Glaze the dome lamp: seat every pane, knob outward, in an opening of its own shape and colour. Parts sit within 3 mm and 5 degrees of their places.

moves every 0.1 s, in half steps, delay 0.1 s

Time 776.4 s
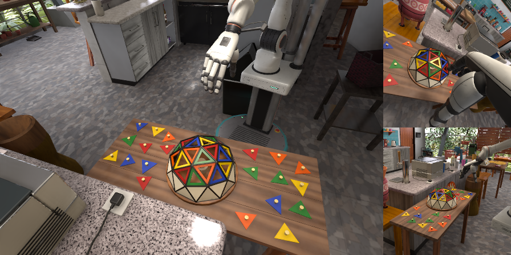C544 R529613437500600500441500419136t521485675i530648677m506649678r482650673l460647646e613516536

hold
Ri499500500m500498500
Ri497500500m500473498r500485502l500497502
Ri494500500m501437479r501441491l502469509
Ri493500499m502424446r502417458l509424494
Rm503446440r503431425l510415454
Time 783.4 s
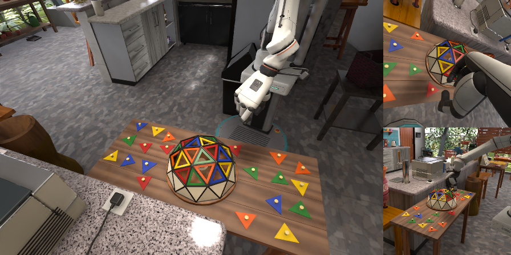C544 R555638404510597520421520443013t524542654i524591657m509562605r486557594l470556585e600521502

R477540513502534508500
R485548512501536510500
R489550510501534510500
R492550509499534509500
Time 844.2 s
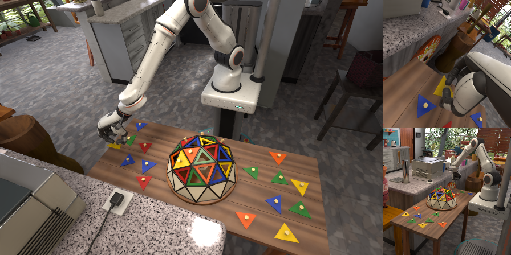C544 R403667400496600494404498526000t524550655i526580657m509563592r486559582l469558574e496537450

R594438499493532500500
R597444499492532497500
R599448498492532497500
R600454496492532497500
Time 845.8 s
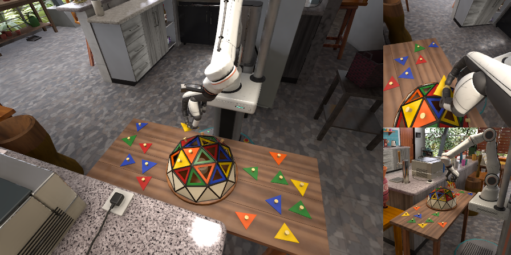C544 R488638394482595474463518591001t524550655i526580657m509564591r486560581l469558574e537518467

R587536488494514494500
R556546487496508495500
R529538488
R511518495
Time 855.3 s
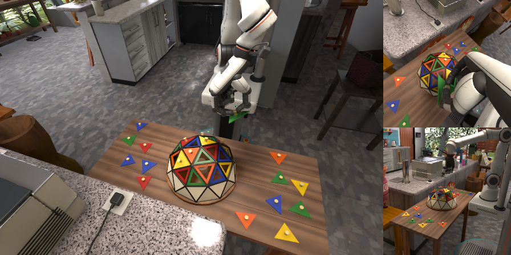C544 R529610380535592483406535498001t524549655i526580657m509563591r485560582l469559574e541516495

R435466512482468498500
R434478514482470498500
R431488514482470498500
R434498514481472500500
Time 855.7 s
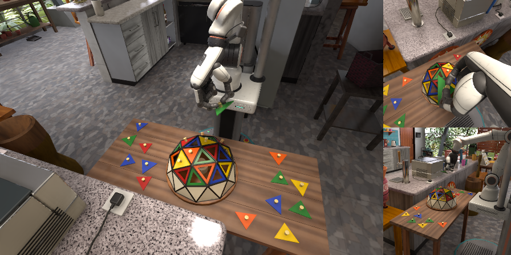C544 R516604382542588480412536470001t524549655i526580657m509563591r485560582l469559574e546518506

R439506513481474500500
R442516512482476498500
R447520511484480499500
R451524509484480499500
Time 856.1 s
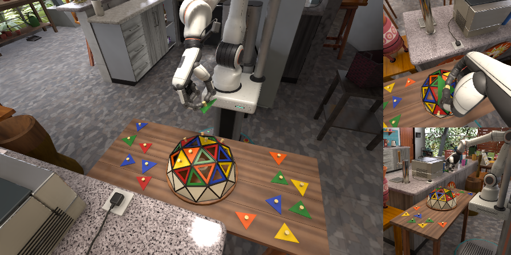C544 R503606385548585478421532448001t524549655i526580657m509563591r485560582l469559574e552518505

R456528509484480499500
R458532509484480499500
R460534510483480501500
R461536508481480500500
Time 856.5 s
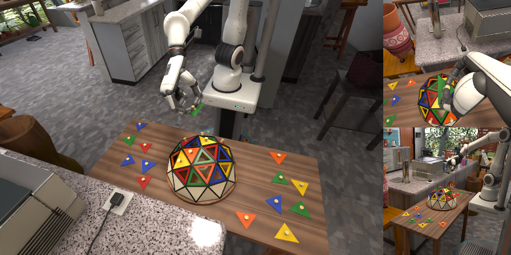C544 R494612386553581476431525432001t524549655i526580657m509563591r485560582l469559574e550517496

R461540508481480500500
R460544507481478500500
R461548508478478500500
R460554510477476499500
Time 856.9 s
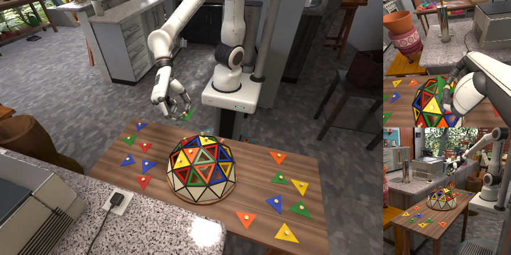C544 R485620388557578473443514419001t524549655i526580657m509563591r485560582l469559574e540516486

R460558510474474500500
R461562508474474500500
R464566507474474500500
R467570507473476501500
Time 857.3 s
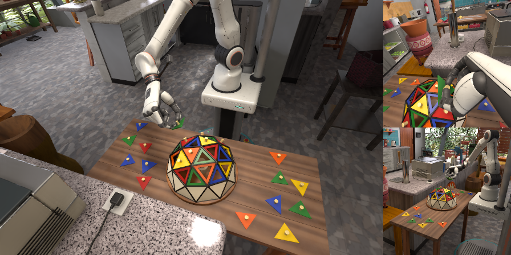C544 R478631389562573471458500409001t524549655i526580657m509563591r485560582l469559574e517520474

R467574507473478501500
R468584508476480501500
R470594506480482501500
R482588502487488501500
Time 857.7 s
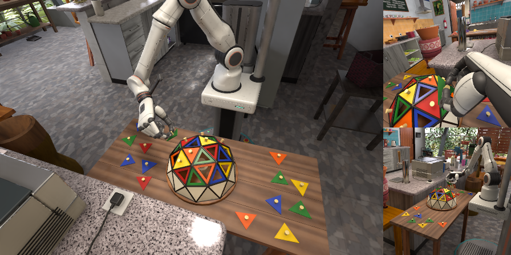C544 R470650391568567469477479405001t524549655i526580657m509563591r485560582l469559574e491534466

R493568500493496500500
R500538500
hold
hold
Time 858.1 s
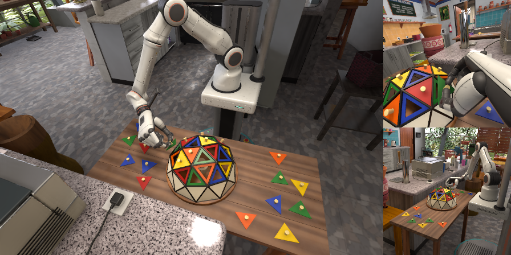C544 R467663390569565468480474405001t524549655i526580657m509563591r485560582l469559574e478547462

hold
hold
Rt501504498
R504498501
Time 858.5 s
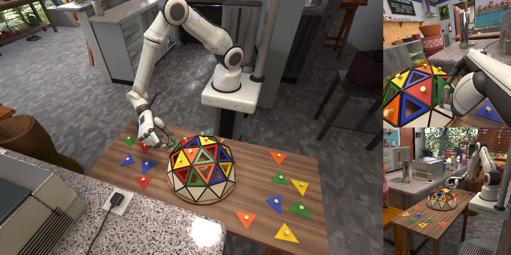C544 R467663390569565468480474405001t524549655i526580657m509563591r485560582l469559574e478546462

hold
hold
hold
R511504495498500499500
R520510492498500496500
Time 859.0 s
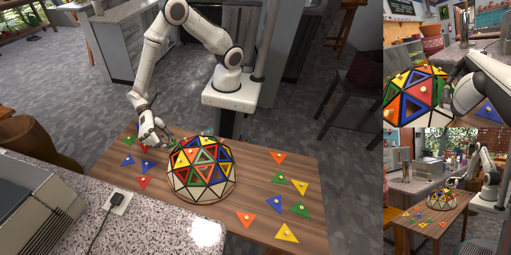C544 R468663390569565468480474405001t525549654i526580657m509563591r485560582l469559574e479546462

R522514493498500496500
R516510494
R511508495
R508506498
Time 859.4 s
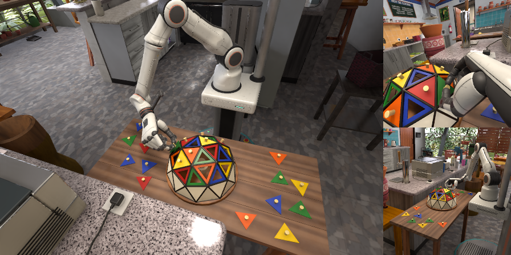C544 R471665388570563467480473406001t525549654i526580657m509563591r485560582l469559574e478548460

R508506498
R508504498
hold
hold
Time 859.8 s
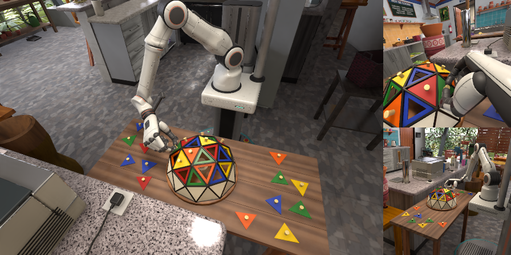C544 R473667388570563467480473406001t525549654i526580657m509563591r485560582l469559574e478549459

Rt500503499i500497499
Rt500501500i500499500
Rt500499500i500501500
Rt500499500i500501500
Rt500498500i500502500
Rt500497500i500502500
Rt500494500i499508499m500500502r500499502l500499502
Rt500496500m500499508
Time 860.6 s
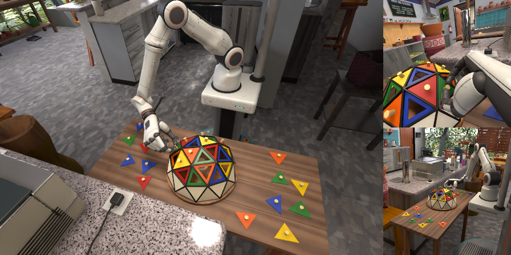C544 R473667388570563467479473406004t524547654i526582657m509563591r485560582l469559574e478548459

Rt500499500m500499510r501496505l501496505
Ri500501500m499500508r501496505l501498505
Rt500499500i499502500m499500506r500500508l501499503
R492492504l501500502
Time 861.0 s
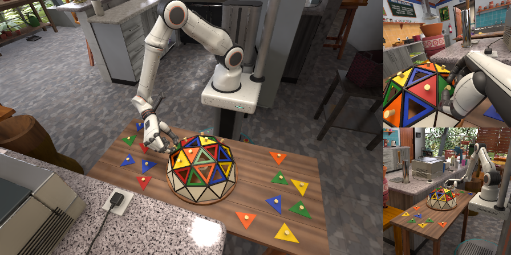C544 R473667388570563467479473406011t524543654i525589656m509562601r486556587l469555579e478548459

R483484508m500500503r499501504l501500502
R466476516r500500502l500500503
R451472523502502501500
R432476534508506505500l500500502
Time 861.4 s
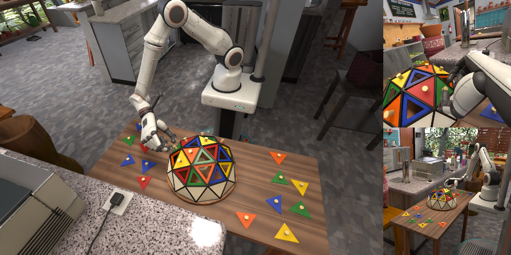C544 R469664389570563467479473406013t524542654i524592657m509562605r486557593l470555582e477548461

R422484542513510509500
R419494547517512514500
R418504549521514516500
R420512548521516516500
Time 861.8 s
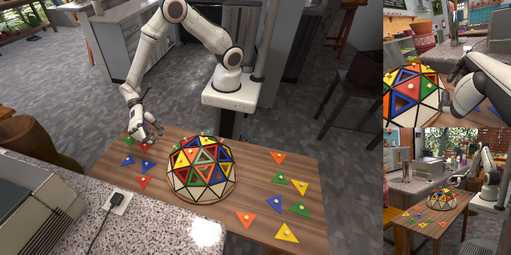C544 R452661398564570468474480405014t524542654i524592657m509562605r486557593l469555584e478545468

R422518549520516518500
R422522549520516518500
R424526551520516518500
R426530547517518518500
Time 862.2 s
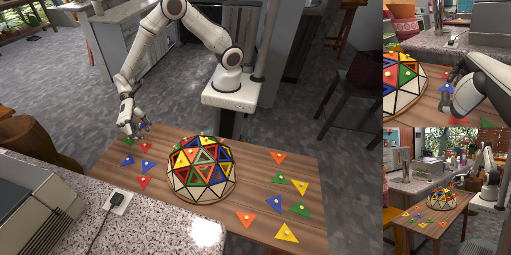C544 R434666409552581472464491407014t524542654i524592657m509562605r486557593l469555584e477544473

R427534545517518518500
R429540547517518521500
R432546546517520521500
R439552542514518519500
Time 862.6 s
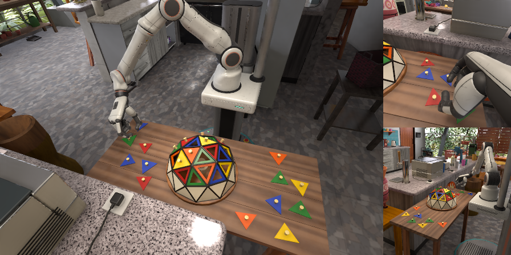C544 R418673419540588476454497411014t524542654i524592657m509562605r486557593l469555584e475546477

R445558536512516515500
R462558525508510513500
R481552514504506508500
R494532506
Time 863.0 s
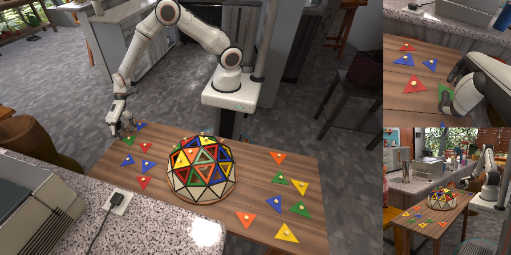C544 R405685428528594481444500417014t524542654i524592657m509562605r486557593l469555584e470551478

hold
hold
R503498499501500503500
R503498499
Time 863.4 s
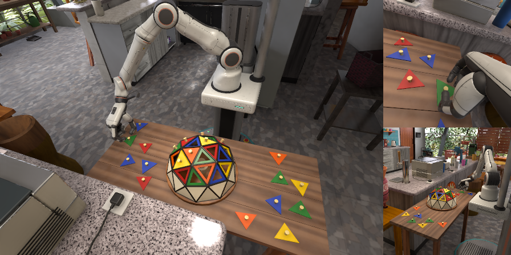C544 R403691429526595481442500418014t524542654i524592657m509562605r486557593l469555584e469554478

hold
R503500499
R503508499
R503516499t500503500i500497500
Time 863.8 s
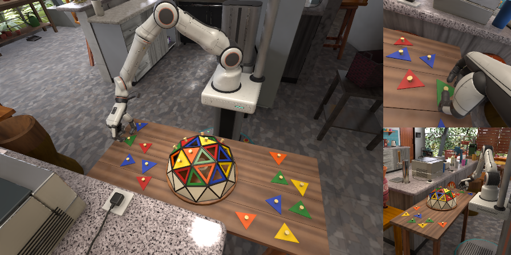C544 R403691429525595481442499418014t524542654i524592657m509562605r486557593l469555584e469553478

R501518498t500505500i500495500
R503512499
R503506499t500503500i501495500
Ri501495500
